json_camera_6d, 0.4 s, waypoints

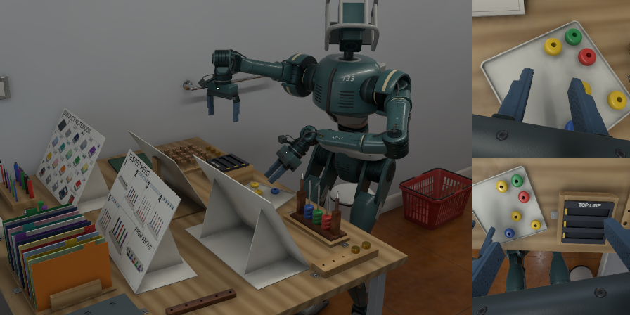R -47 -154 2165, 1 92 39, -76 -25 61, 110. L 123 71 2155, -69 72 13, -23 -38 90, 40. Base. Camera 994, -1 -92 -38
{"right": {"position": [-0.047, -0.154, 2.165], "rotation": [-0.654, 0.299, -0.695, -0.756, -0.245, 0.606], "gripper": 0.110}, "left": {"position": [0.123, 0.071, 2.155], "rotation": [-0.690, -0.587, -0.424, -0.230, -0.378, 0.897], "gripper": 0.040}, "base": [0.000, 0.000, 0.000]}

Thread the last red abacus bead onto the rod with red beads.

{"right": {"position": [-0.047, -0.154, 2.165], "rotation": [-0.654, 0.299, -0.695, -0.756, -0.245, 0.607], "gripper": 0.110}, "left": {"position": [0.020, 0.100, 2.215], "rotation": [-0.700, -0.616, -0.361, -0.132, -0.386, 0.913], "gripper": 0.040}, "base": [0.000, 0.000, 0.000]}
